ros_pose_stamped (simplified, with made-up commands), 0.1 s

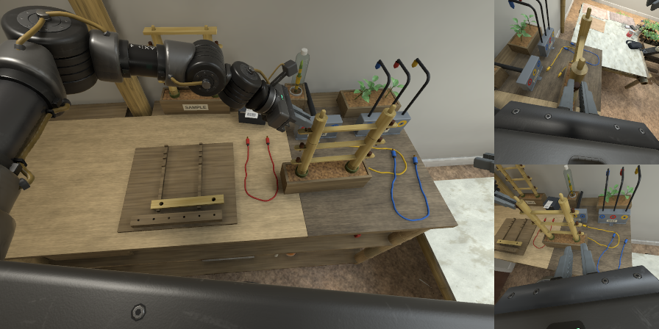R 422 -453 397, 69 38 -62, 48 -88 0, 17. L 557 -111 343, 15 -80 -59, -98 -18 -1, 12. Base. Head 5 57. Camera 120 5 796, 54 4 -84, 8 -100 0
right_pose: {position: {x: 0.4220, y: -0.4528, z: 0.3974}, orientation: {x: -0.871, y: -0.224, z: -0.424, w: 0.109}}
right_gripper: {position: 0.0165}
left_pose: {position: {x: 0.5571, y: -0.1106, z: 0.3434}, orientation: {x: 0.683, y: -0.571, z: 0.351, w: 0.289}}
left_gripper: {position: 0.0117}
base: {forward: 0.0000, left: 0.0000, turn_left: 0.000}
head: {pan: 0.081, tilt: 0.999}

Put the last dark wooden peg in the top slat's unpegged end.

right_pose: {position: {x: 0.4218, y: -0.4523, z: 0.3977}, orientation: {x: -0.871, y: -0.224, z: -0.424, w: 0.109}}
left_pose: {position: {x: 0.5573, y: -0.1118, z: 0.3362}, orientation: {x: 0.683, y: -0.571, z: 0.351, w: 0.289}}
left_gripper: {position: 0.0000}
